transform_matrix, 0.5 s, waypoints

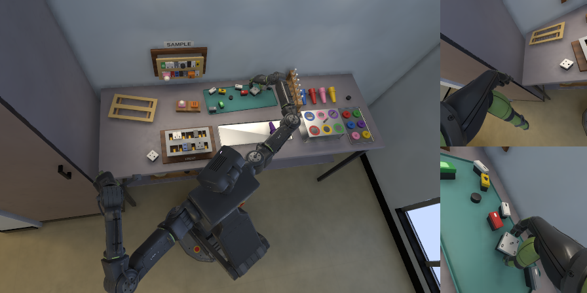R 442 -658 44, 0 0 -100, 99 14 0, 55, tips 15 12 124, 24 82 126, 6 82 125, -10 40 66, -21 39 59. L 302 356 306, 0 0 -100, -100 0 0, 96, tips 15 12 123, 21 -106 124, 4 -106 125, -13 -107 122, -28 -104 102. Base. Camera -131 301 1377, 26 -35 -90, -63 -77 11
right matrix: -0.137 0.991 -0.001 0.442 0.991 0.137 -0.004 -0.658 -0.004 -0.001 -1.000 0.044; gripper: 0.055; thumb: 0.015 0.012 0.124; index: 0.024 0.082 0.126; middle: 0.006 0.082 0.125; ring: -0.010 0.040 0.066; little: -0.021 0.039 0.059
left matrix: 0.000 -1.000 0.000 0.302 -1.000 0.000 0.000 0.356 0.000 0.000 -1.000 0.306; gripper: 0.096; thumb: 0.015 0.012 0.123; index: 0.021 -0.106 0.124; middle: 0.004 -0.106 0.125; ring: -0.013 -0.107 0.122; little: -0.028 -0.104 0.102
base: 0.000 0.000 0.000

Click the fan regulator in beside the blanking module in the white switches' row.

right matrix: -0.151 0.988 -0.003 0.442 0.988 0.151 0.000 -0.657 0.001 -0.002 -1.000 0.044; gripper: 0.027; thumb: 0.016 0.031 0.122; index: 0.023 0.068 0.125; middle: 0.006 0.068 0.124
left matrix: 0.000 -1.000 -0.001 0.302 -1.000 0.000 -0.002 0.357 0.002 0.001 -1.000 0.305
base: -0.001 0.000 0.000
